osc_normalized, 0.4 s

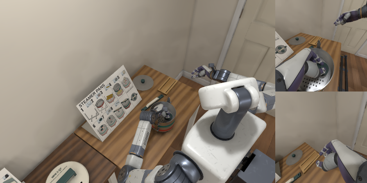R 459 -501 201, 62 44 -64, 58 -82 0, 10, tips 15 29 125, 15 64 125, 7 44 74, -10 40 66, -21 39 60. L 401 -187 115, -43 -47 -77, -74 67 0, 1, tips 16 -34 124, 16 -57 126, 6 -44 66, -10 -42 59, -22 -40 54. Base. Camera -30 459 1233, 48 -44 -76, -70 -71 -3

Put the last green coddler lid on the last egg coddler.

[0.000, 0.000, 0.000, 0.000, 0.000, 0.000, 0.80, 0.000, 0.000, 0.000, 0.000, 0.000, 0.000, 0.000, 0.000, 0.000, 0.000, 0.000, 0.000, 0.000, 0.000, 0.000, -0.001, -0.001, -0.008, -0.002, 0.008, -0.001, 1.00, 0.000, 0.000, 0.000, 0.000, 0.000, 0.000, 0.000, 0.000, 0.000, 0.000, 0.000, 0.000, 0.000, 0.000, 0.000, 0.000, 0.000, 0.000]
